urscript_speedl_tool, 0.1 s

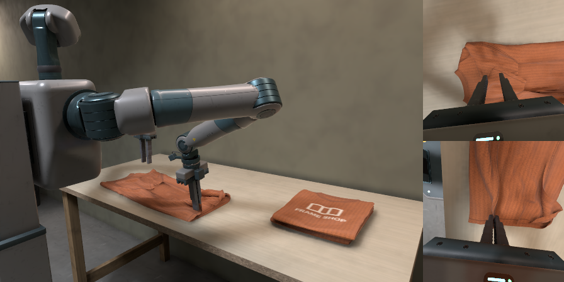R -68 468 1097, 8 99 10, 63 -13 77, 5. L -347 390 1519, -1 100 -1, 77 0 -64, 34. Base. Camera 503, -1 19 98, 100 3 0

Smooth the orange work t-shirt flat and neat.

speedl(in_tool([0.000, 0.004, 0.021, -0.04, 0.00, 0.00]), a=5) # right
rq_move(243) # right
speedl(in_tool([-0.002, -0.121, 0.031, -0.03, 0.02, 0.00]), a=5) # left
rq_move(184) # left
set_base([0.000, 0.000, 0.00])
